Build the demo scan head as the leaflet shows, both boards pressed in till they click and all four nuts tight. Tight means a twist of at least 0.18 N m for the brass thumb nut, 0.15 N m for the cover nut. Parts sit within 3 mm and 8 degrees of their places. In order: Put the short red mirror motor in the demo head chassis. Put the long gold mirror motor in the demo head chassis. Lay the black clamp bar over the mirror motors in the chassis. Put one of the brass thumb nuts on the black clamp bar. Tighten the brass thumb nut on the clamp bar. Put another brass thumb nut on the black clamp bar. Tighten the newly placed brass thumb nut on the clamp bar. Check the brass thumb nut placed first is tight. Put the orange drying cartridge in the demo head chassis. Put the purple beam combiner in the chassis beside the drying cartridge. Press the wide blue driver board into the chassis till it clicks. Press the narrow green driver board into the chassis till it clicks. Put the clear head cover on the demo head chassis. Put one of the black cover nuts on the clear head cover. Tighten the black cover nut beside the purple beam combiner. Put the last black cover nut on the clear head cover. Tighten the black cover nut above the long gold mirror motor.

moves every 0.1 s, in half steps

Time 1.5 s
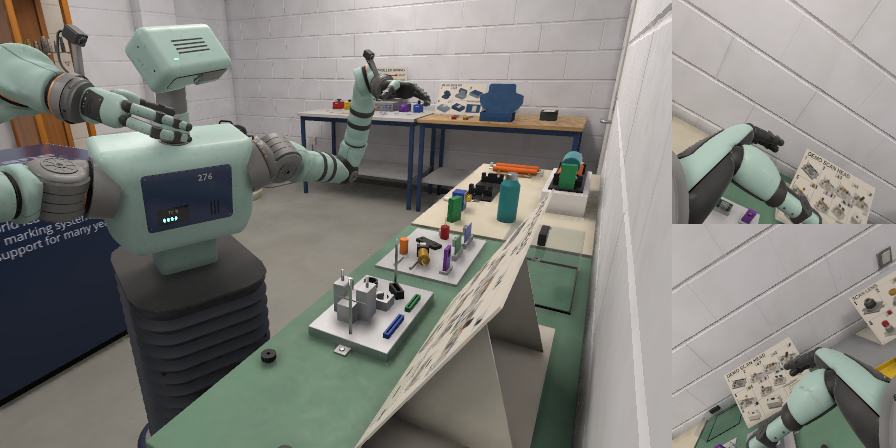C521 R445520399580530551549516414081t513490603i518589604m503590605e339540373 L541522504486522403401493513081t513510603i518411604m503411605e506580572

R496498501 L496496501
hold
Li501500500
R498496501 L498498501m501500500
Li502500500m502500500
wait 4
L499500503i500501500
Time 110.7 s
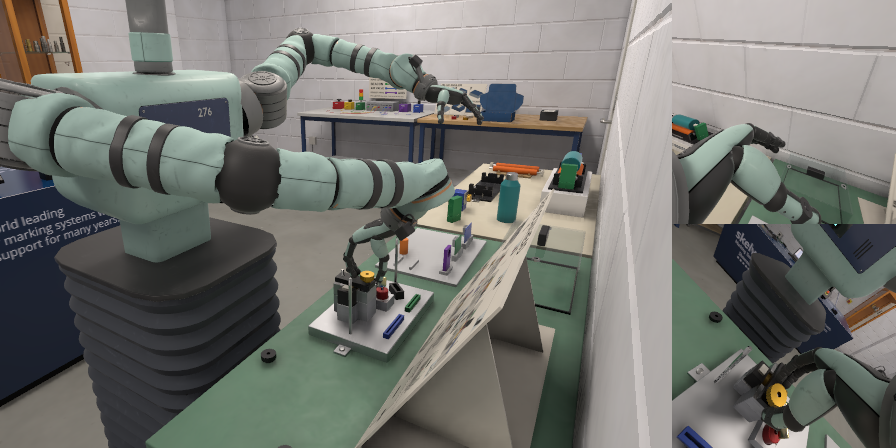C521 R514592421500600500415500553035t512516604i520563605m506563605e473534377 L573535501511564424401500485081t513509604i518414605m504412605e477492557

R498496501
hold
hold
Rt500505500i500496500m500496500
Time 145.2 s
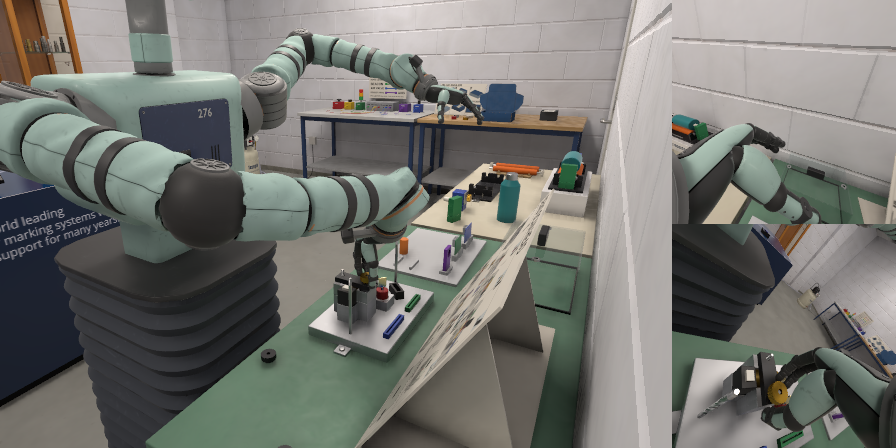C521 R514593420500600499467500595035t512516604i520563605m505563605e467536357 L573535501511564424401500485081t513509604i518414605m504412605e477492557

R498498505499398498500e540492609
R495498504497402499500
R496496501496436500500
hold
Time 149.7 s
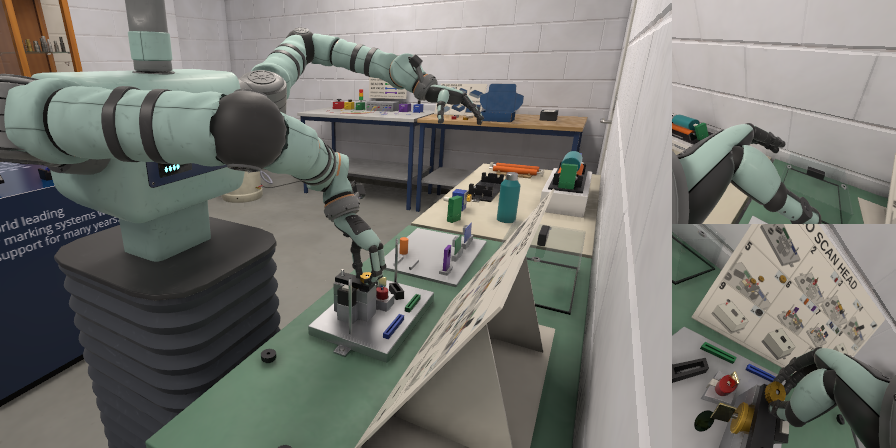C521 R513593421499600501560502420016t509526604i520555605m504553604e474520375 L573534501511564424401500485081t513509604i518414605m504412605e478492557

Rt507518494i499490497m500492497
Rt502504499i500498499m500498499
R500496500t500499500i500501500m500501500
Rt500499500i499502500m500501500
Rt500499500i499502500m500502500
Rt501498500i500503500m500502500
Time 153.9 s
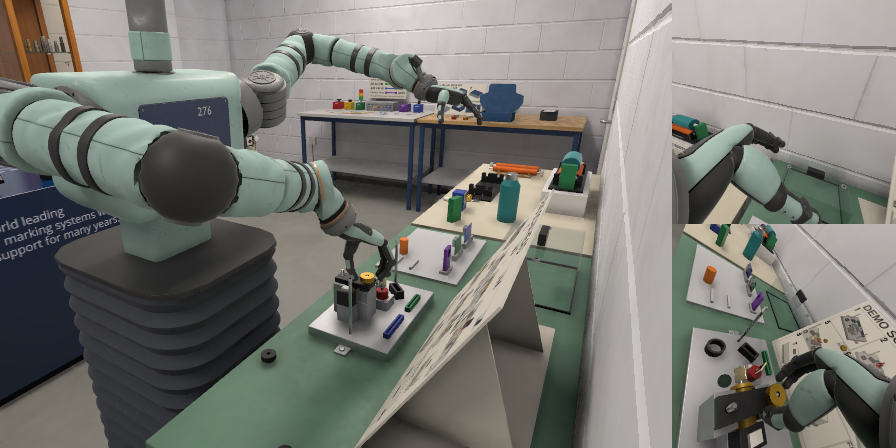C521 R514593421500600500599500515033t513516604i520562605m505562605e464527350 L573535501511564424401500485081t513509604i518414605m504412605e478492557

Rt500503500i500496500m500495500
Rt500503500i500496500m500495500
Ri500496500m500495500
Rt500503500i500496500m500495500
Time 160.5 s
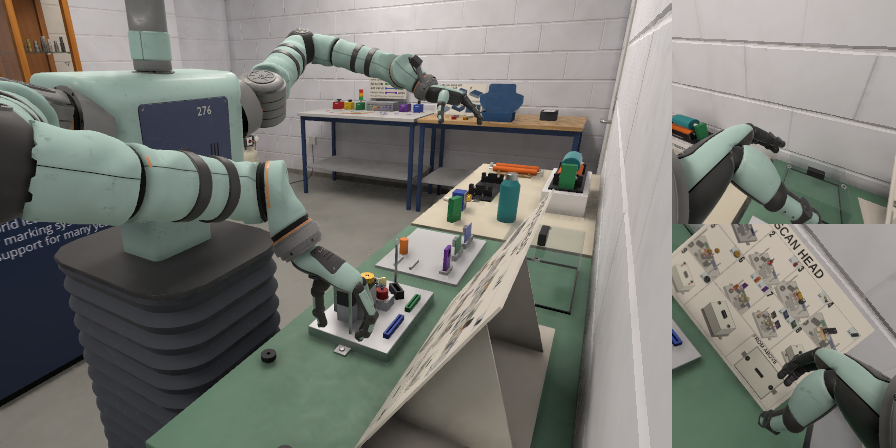C521 R501584368500600500591500458044t513511605i520567605m505568605e436517322 L573535501511564424401500485081t513509604i518414605m504412605e478492557

R491506459502488499500
R492506460502490499500
R491508459500490500500
R492510456500488500500
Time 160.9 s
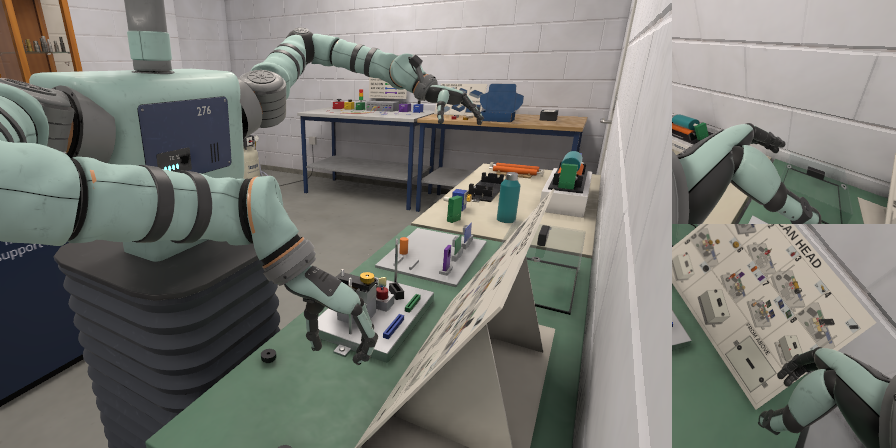C521 R500586360500600500594500465044t513511605i520567605m505568605e427518318 L573535501511564424401500485081t513509604i518414605m504412605e478492557

R494510455500488500500
R495508459499490498500
R497508463499490498500
R498512460500488500500
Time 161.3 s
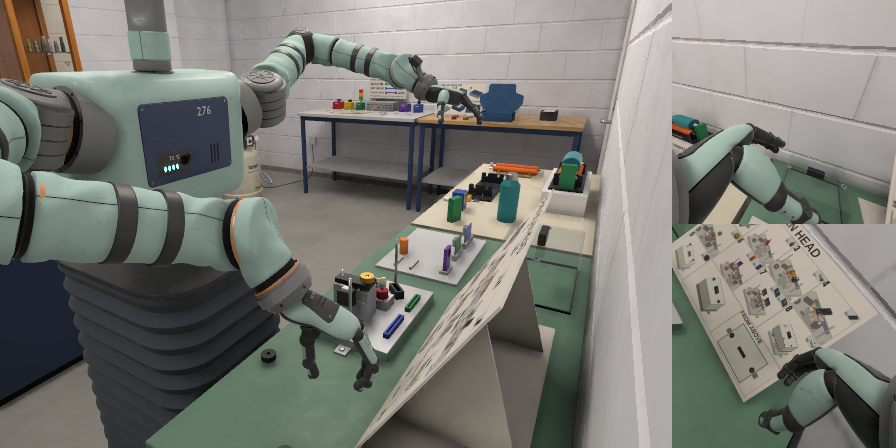C521 R500589350500600500597500475044t513511605i520567605m505568605e420518315 L573535501511564424401500485081t513509604i518414605m504412605e478492557

R498514456500488500500
R500512460502490499500
R502512465502490499500
R504512464500490500500
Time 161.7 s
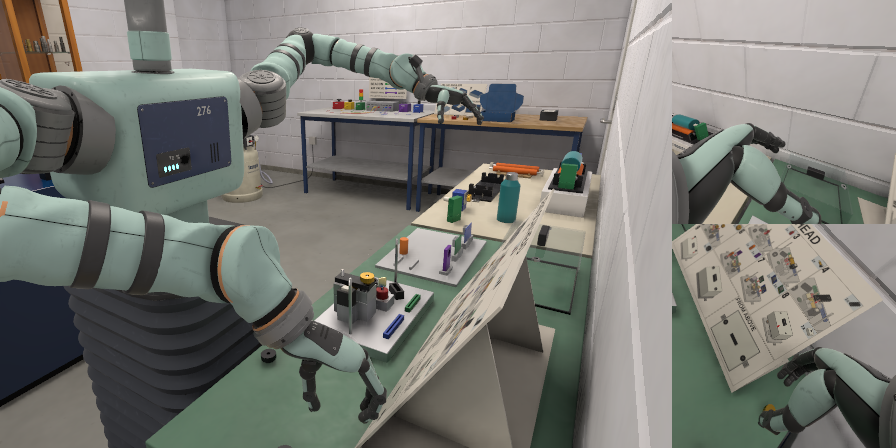C521 R501593341500600501599500483044t513511605i520567605m505568605e416519314 L573534501511564424401500485081t513509604i518414605m504412605e478492557

R505514462499490498500
R509516462499488498500
R514518463500488500500
R518520461500488500500
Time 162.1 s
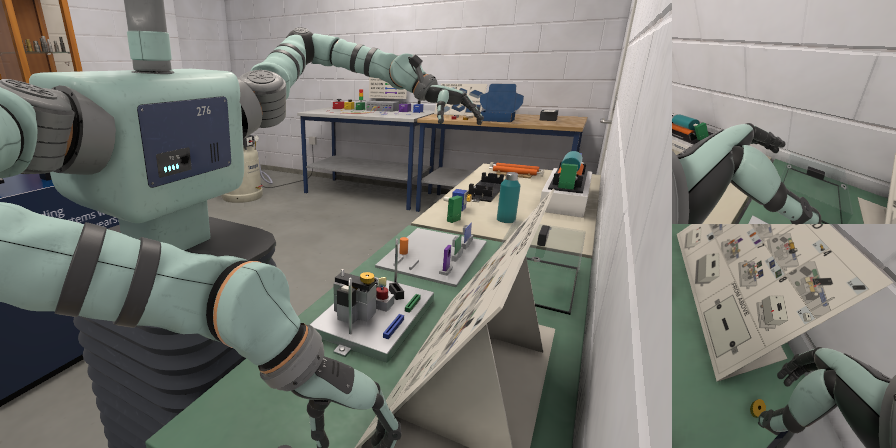C521 R504597333500600501600500492044t513511605i520567605m505568605e417520314 L573534501511564424401500485081t513509604i518414605m504412605e478492557

R518520463500488500500
R509510478499492498500
R502500493
hold
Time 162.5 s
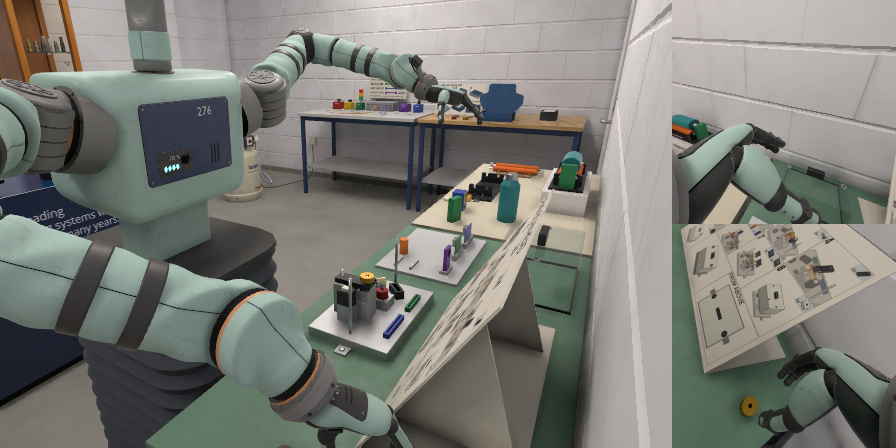C521 R506599328501600501600500497044t513511605i520567605m505568605e419520315 L573535501511564424401500485081t513509604i518414605m504412605e478492557

hold
hold
hold
R498512501t500503500i500497500m500497500
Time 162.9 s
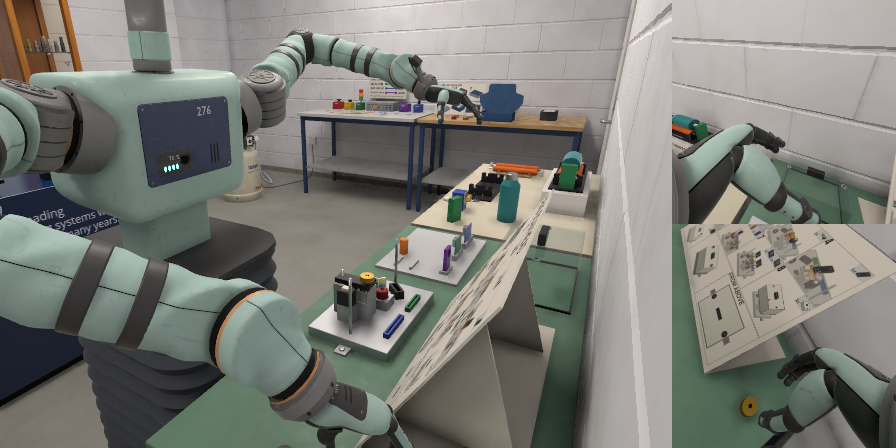C521 R506600329501600500600499497044t513511605i520567605m505568605e419520315 L573534501511564424401500485081t513509604i518414605m504412605e478492557

R496526501t500508499m500496499
R496538501498500501500t500503500i500498500m500498500
R496546501t500508499i500496500m500496499e512526504
R498542501500500500500t500498500i500499500m500500501
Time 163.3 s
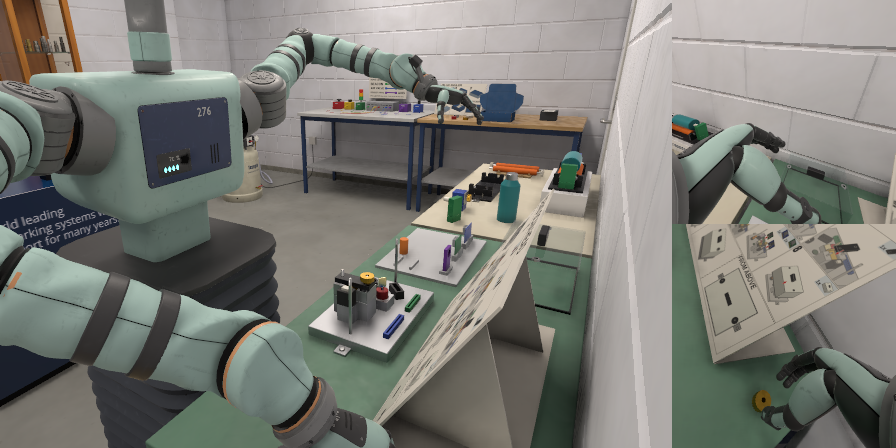C521 R506609329500600500600500497033t513518604i520563605m505563605e421525316 L573535501511564424401500485081t513509604i518414605m504412605e478492557

R498536501
R498530501m500502500
R496524501500500500500i500501500
R496512500
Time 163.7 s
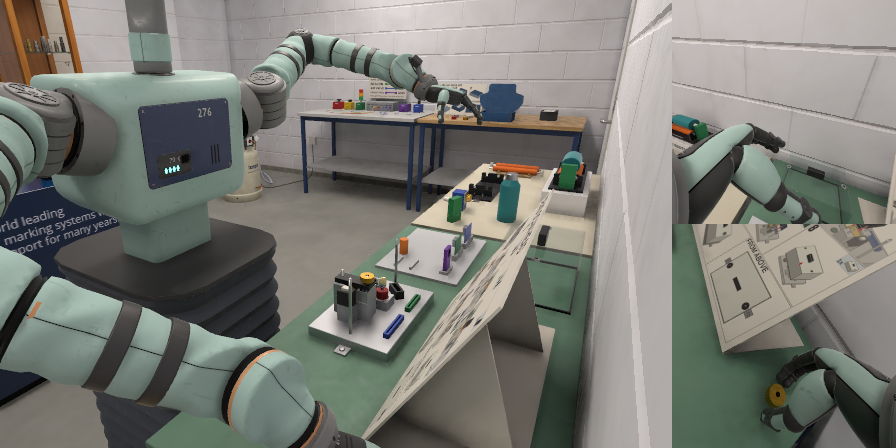C521 R506616329500600500600500497038t513514604i520564605m505565605e422531317 L573534501511564424401500485081t513509604i518414605m504412605e478492557

hold
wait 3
Rt500505500i500496500m500496500
hold
Rt500505500i500496500m500496500
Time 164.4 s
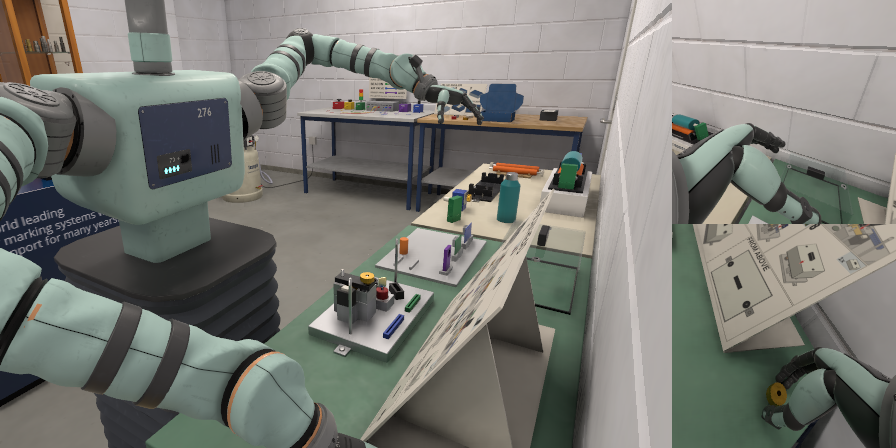C521 R505616329500600500600500497031t513518604i520561605m505562605e422531317 L573535501511564424401500485081t513509604i518414605m504412605e478492557

Rt500504500i500496500m500496500
Rt500504500i500496500m500496500
Ri500496500m500496500
Rt500504500i500496500m500496500
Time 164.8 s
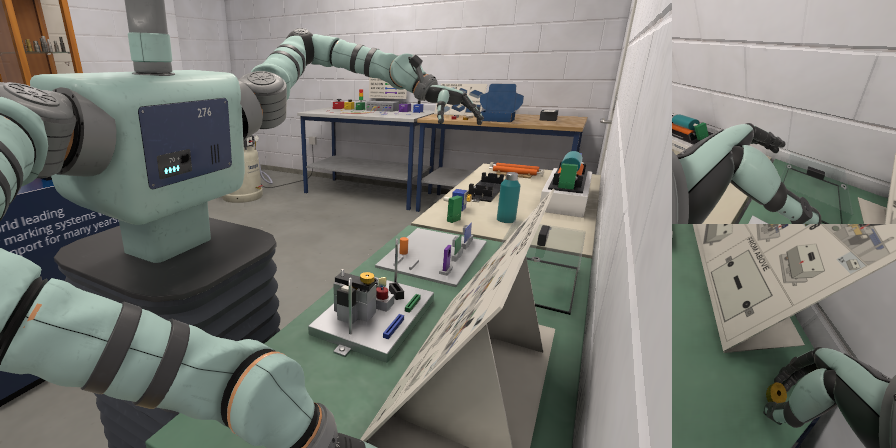C521 R505616329500600500600500497023t513522604i520557605m505557605e422531317 L573535501511564424401500485081t513509604i518414605m504412605e478492557

Rt500504500i500496500m500496500
Rt500499500i500501500m500496500
Rt500501500i500499500m501500500
Rt500506498i500497499m500499499
Rt501509498i499496499m500498499
